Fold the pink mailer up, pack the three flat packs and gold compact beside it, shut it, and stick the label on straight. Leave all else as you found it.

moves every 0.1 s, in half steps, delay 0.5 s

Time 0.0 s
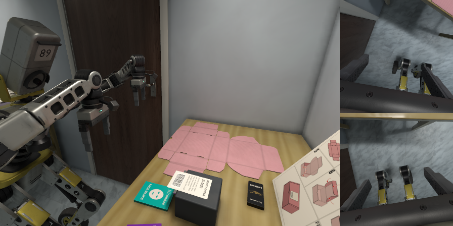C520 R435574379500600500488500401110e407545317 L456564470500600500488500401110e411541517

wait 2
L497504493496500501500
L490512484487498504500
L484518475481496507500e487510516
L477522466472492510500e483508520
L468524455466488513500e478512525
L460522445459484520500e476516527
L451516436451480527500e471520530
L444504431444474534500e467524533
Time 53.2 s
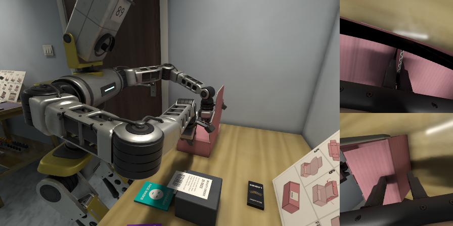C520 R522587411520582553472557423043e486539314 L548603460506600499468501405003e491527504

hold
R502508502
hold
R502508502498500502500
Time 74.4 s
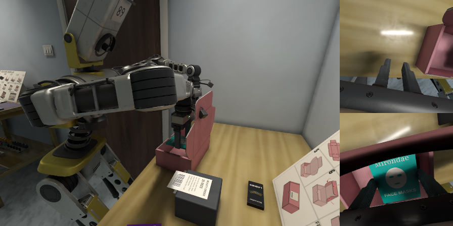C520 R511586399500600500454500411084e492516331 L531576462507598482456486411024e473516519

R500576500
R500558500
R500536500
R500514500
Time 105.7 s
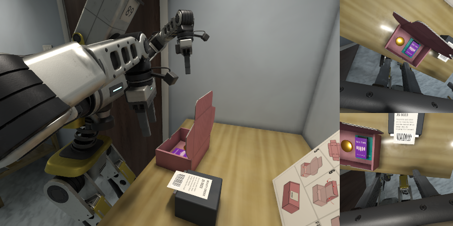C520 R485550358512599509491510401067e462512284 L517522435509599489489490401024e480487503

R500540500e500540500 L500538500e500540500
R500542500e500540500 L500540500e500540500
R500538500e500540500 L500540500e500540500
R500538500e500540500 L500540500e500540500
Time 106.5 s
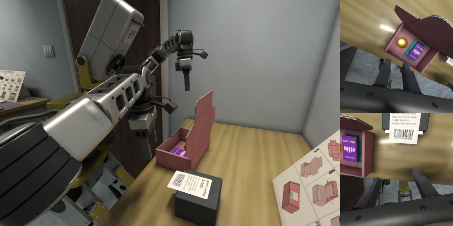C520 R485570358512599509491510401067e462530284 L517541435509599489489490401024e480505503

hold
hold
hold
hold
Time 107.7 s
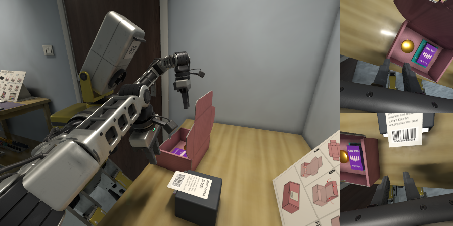C520 R489576359519594527474531408019e456543280 L517564436516598489474493404027e480520507

R553502536509500497500 L509548495
R528500555
R512500542
L500508500
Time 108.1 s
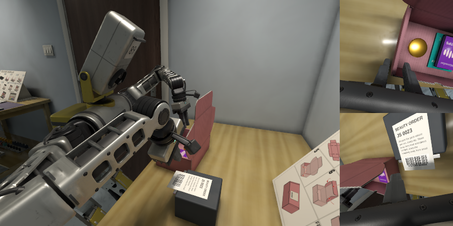C520 R508574354527582550463557427000e447551276 L517588438524596487454499411027e481530513

L500512500500500500497
L500518500
hold
L500518502502498502504
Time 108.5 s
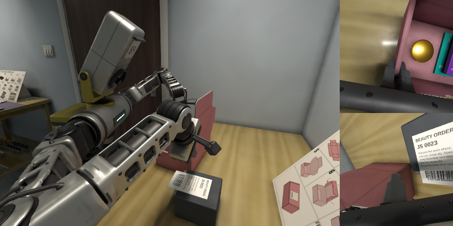C520 R517574362528579554463561430000e456551279 L519596437524596487453500412009e484533512

hold
hold
hold
hold
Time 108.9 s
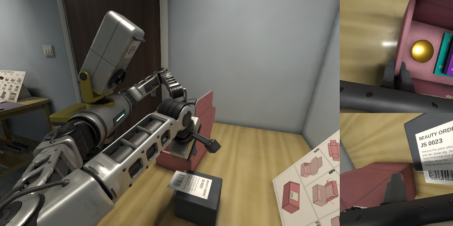C520 R517574363529579554463561430000e458551280 L519596437526596487453500412010e484534512

R500500500502500500500
R498500502
R480500511e490494497
R460502522e486490496
R449506533
R447510543498500498500
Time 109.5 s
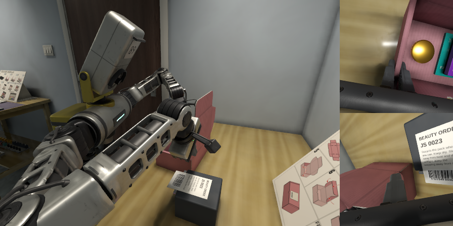C520 R517574363529579554463561430000e458551280 L519597437526596487454500411009e484534512

R459510555492500487500
R478506563485498476500
R506498566482498469500
R529490561483500467500
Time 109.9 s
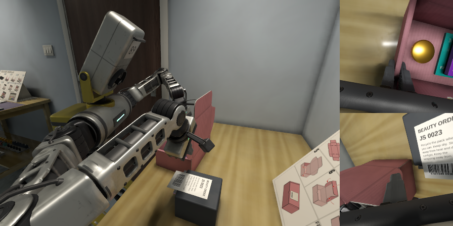C520 R513574365529579555463562431000e456550279 L519597437526596487454500411009e484534512

R549488552483500465500e567460555
R562490544483498465500 L500510500502498502500
R580496520484498469500
R587500499487500476500
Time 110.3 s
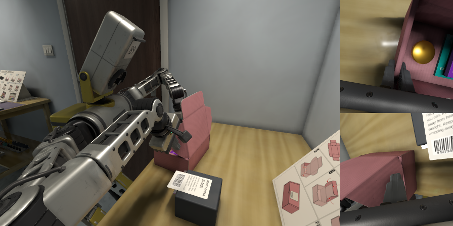C520 R505576375537579550469561427000e460547282 L519597437525596487452500412010e484534512

R560502493494500487500
hold
R506500499500500498500
hold
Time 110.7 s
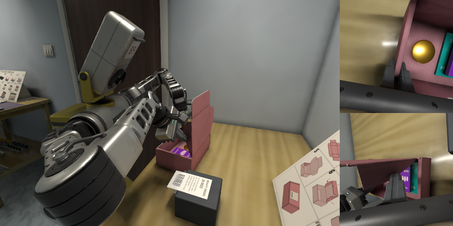C520 R513574386555573540484556419000e474539293 L519597437525596487454500411009e484534512

R502500500
hold
hold
hold
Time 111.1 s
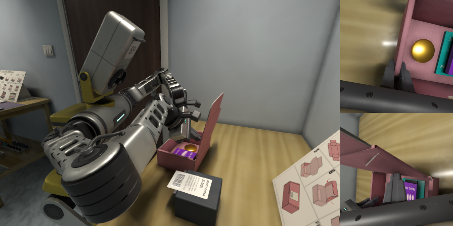C520 R525574386563569536490553416000e477541295 L519597437525596487454500411009e484534512

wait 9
R494500499
R455498501505500509500
R417498500509500518500e474488482
R414502481514500526500
R435504462517500533500
R462504446517500533500
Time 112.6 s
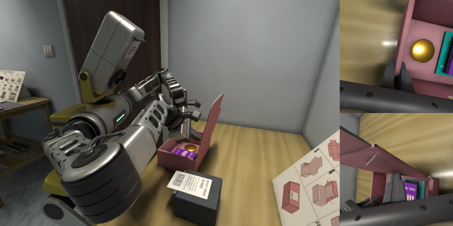C520 R525574386563568536490553416000e477541295 L519597437525596487454500411009e484534512

R480502444514500528500
R493502465507500517500
R498502488503498507500
hold
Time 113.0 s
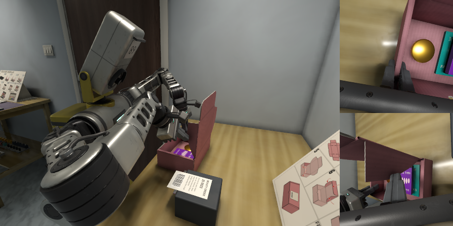C520 R512573384556573541484557420000e472540291 L519597437525596487454500411009e484534512

hold
R502500500
hold
R490508513485504506514 L500506502500502502515
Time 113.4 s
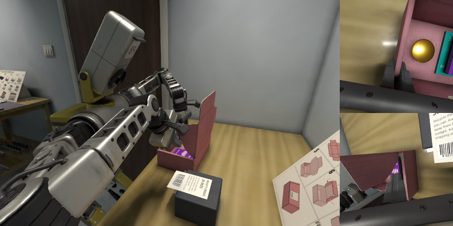C520 R506574374541577548473561425000e459546281 L519597437525596488454501411009e484534512

R467522533459508514511 L500502500500500500500
R452530547440510519514e614402614 L495478503502498502500
R448534549434512520500e609394650 L482440511503496509500
R453540543438512519505e588416657 L485420520500496514492
R467554533453508515500 L515426533487500522500
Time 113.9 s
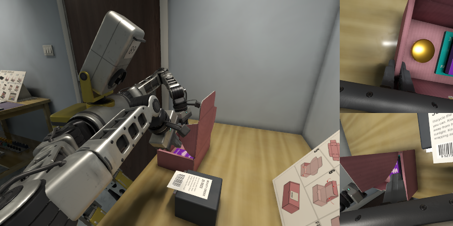C520 R506574374541577549473561425000e459546281 L519597437525596487454500411009e484534512

R487566518470504510500 L552442544475504531489
R503570505487502506500 L575458550469506534500
R511558496498500502479 L585468543465506533492
R507532495 L591474530465506531500e540512474
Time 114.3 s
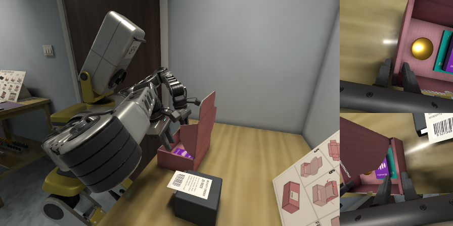C520 R497580382532594513462526411023e479529303 L518592438523597489455500411024e483532512

L595480512470506528500e562502449
L597488486476504523500e576502426
R500504500 L593496461481502519500e580508409
R500510500 L576500441485500516500e573512404
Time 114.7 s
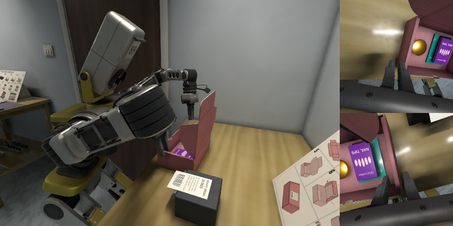C520 R494592387524596488456500410028e490526323 L526579447503596474456477413008e479536516

R500514500 L551502429488498512500e560512414
R500514500500498500497 L510504431493498507500e527504458
R500514500500498502504 L478504442
L475500466
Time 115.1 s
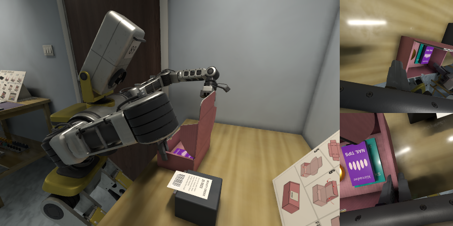C520 R495596386525596488456500410009e491528323 L546574449481586452460449424000e492537506

hold
hold
hold
hold
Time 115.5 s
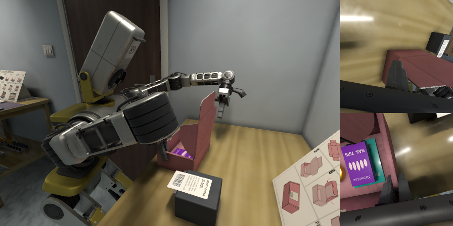C520 R495597386525596488456501410010e491528323 L556574436473579444466438429000e504539490

L500500500
hold
hold
hold
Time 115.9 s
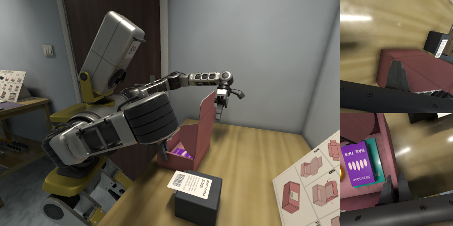C520 R495597386525596488456500410009e491528323 L553574432474579444466438429000e502539492

hold
hold
L504502499
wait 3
L480500509
L459500520
L444504524500502500500
R500510500500500500500 L435510518498502498500
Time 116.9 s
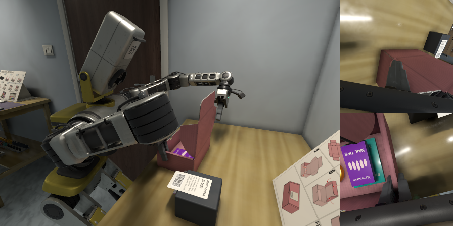C520 R495597386525596488456500410009e491528323 L553574432474579444466438429000e503539492

L433512502494500487500e447504567
L438506483487500476500
L452496456484502469500
L469488441483502467500
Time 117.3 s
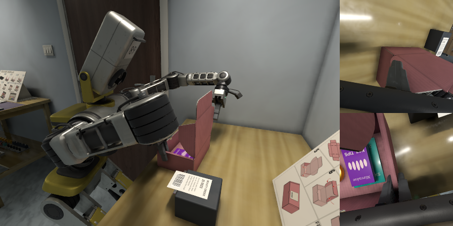C520 R495597386525596488457500410009e491529323 L549574433474579444466438429000e500539497

L486488431481502465500
L501492423481502465500
R500508502 L530498424484502471500e524494477
L549500431487502478500e536492463
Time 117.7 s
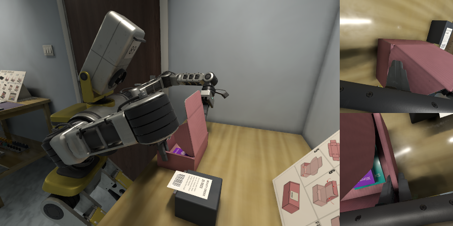C520 R495597386525596488458500409010e491528323 L536576434482579441460439431000e489540510

L539502455492500487500
L519502485
hold
hold
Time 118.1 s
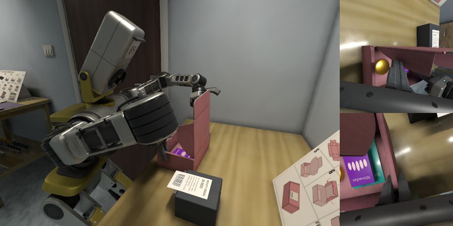C520 R495597386525596488456500410009e491528323 L533574421501573432444444439000e486542514

hold
hold
hold
hold
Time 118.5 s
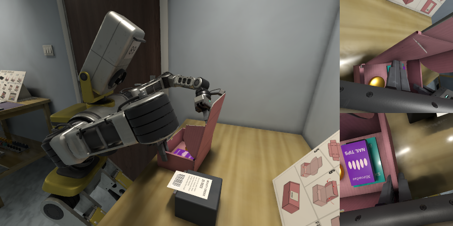C520 R495597386525596487455500411009e491528323 L539574411508568428438447442000e491541508

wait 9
L497498506502500500500
L474498537505500509500
L453498570507500517500
R500508502 L465502584512500528500
L495504576517500535500
L523502562517500533500e515488484
L533502548514500526500e524484473
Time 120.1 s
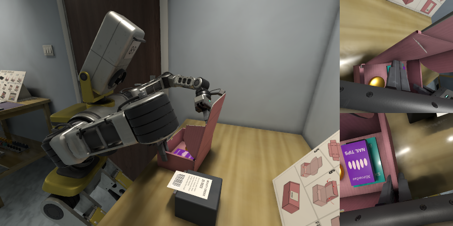C520 R495597386525596487455500411009e491528323 L539574411508568427438446443000e491540509

L524500528508500515500
L511502510503500507500
hold
L500500500
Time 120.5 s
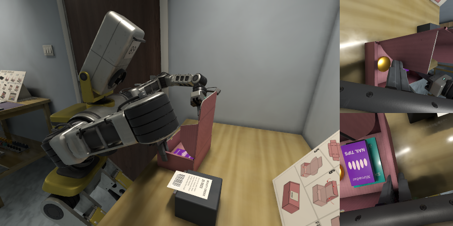C520 R495597386525596487456500410009e491528323 L533574425498574432447442439000e485542514

hold
hold
R500504500500498500515 L526508518508478528500
R498494502502500502500 L547516535516456553500
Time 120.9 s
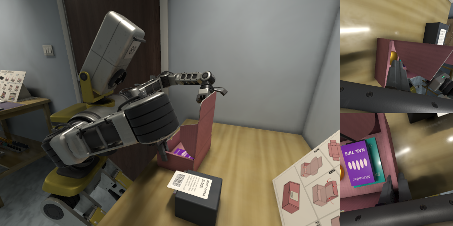C520 R495597386525596487456500410009e491528323 L538574434486577438456439434000e488540511

R485458508503502507500 L557522539519448564500
R476416515509508509494e477464492 L552522532518448565500
R487394518519526507500e467458479 L548524515518448565500e552520437
R507388517532546505493e463466466 L545530495518450565500e555536427
R524386518540562502500e461472462 L540538466518452567500e557554416
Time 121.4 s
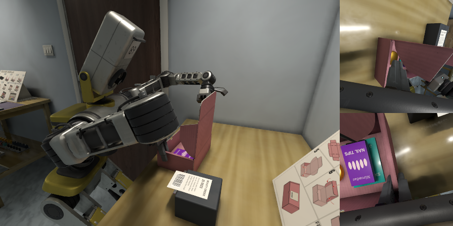C520 R495597386525596487456500410011e491528323 L539574435484578439465438430000e490540510

R534388517544572501496e461474466 L535544443518452567500e553564401
R538390518545576499500e461472474 L525550429516454567500e544570397
R542396518543576498495e466472485 L514552423513458561500e528564409
R543412521536572501500e475472502 L490546430510470542500
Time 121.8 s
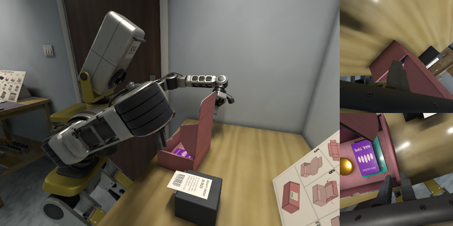C520 R491583389520598492448504415018e487523321 L551579442470574440524446420000e500542498

R543430523529566506500e485474516 L471536439505484523500
R548438528527568510500e494472529 L456530445502492510500e486528554
R558442531526576514500e497470544 L444530441
R567446536526580518500 L442524453
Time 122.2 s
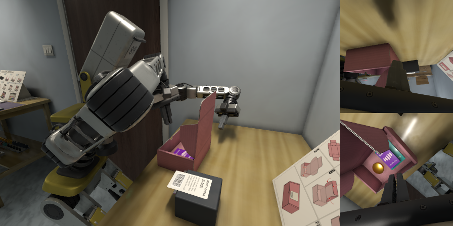C520 R498558392520597514414524455004e479516314 L558588431456563436571480432000e511555478

R573448539525580520500 L451516476
R578460534522558517500 L469508493
R581480524514522512500 L486504500
R583502515507488507500
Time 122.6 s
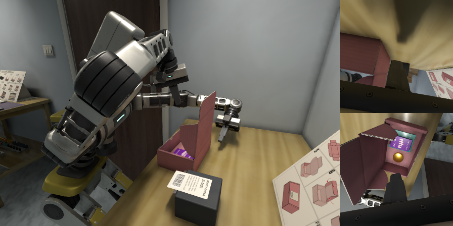C520 R507542397526593524404524511000e475510317 L553597417452556432582501443000e511562478

R578514508504464503500
R556516504502464500500
R526508500500482498500
R506502501
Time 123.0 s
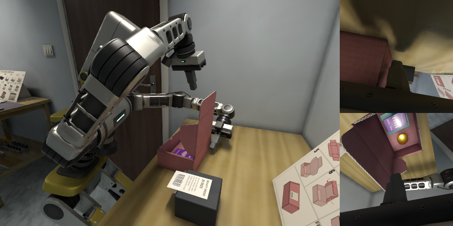C520 R522531405526593526421505562000e477506331 L543600410453556432582501443000e508565486

hold
hold
R491500505500500500500
R483502507
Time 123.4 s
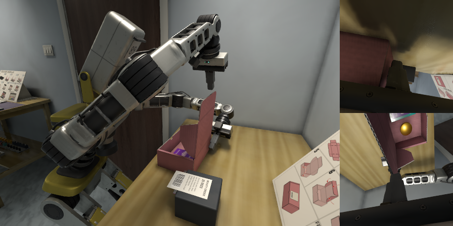C520 R538532407517593533412499548000e486513340 L543601410453556432582500443000e508565487

R487510506500498500500
R493520503
R489520506
R480512509
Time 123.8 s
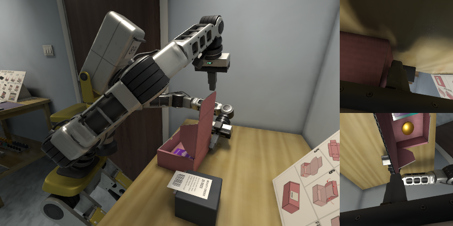C520 R539533408517593533411500546000e486513341 L543600410453556432582500443000e508565487

R480510509
R484516510
R480530513
R471540516e497500481
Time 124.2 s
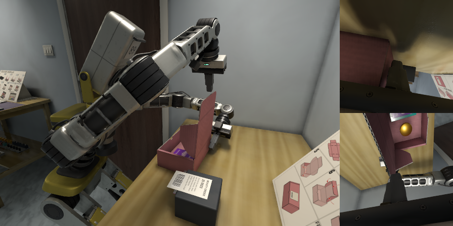C520 R536535409517593533411500545000e486513339 L543600410453556432582500443000e508565487

R465548515
R470544514
R493498503
R520448491498500502534
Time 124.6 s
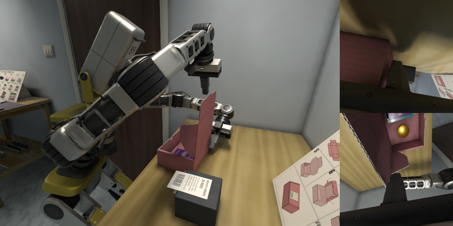C520 R532538411517593534411500545000e486514337 L543600410453556432582500443000e508565487

R537444481489500504500
R546468477480500509540
R548482477476500513540
R546484477478500513540
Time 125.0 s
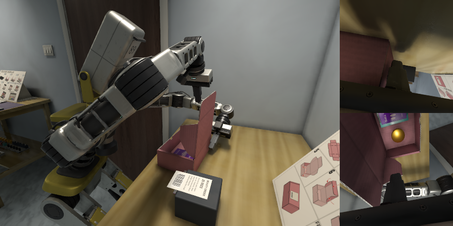C520 R526547414517593534411500545000e486514333 L542600410453556432582500443000e508565487

R529490484485500508540
R511496494494500501528
hold
hold
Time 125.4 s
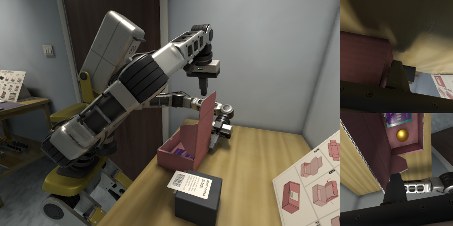C520 R531539411515595529411500546000e486513342 L542600410453556432582500443000e508565487

hold
hold
hold
hold
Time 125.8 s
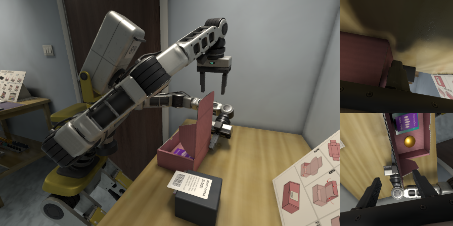C520 R539536407508598516411500545068e487514355 L543601411453556432582500443000e508565487

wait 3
R500494502507500497466
R495488503513500494460
R493484503515500492460
R495484503518498491470
R497490504518498491500
R498500502515500492500
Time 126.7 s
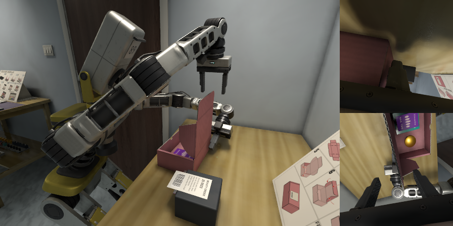C520 R539536407508598516411500545068e487514355 L543600410453556432582500443000e508565487

R498508502511500496500
R498516500504500499500
R500518500
R500518500
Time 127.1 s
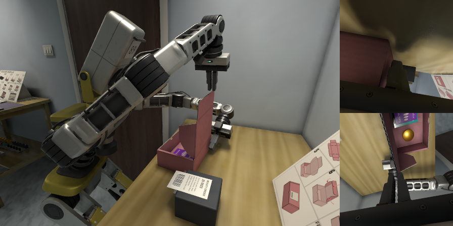C520 R538533408514595526411500545000e486512347 L543600411453556432582500443000e508565487

hold
L500500500
hold
L500500500
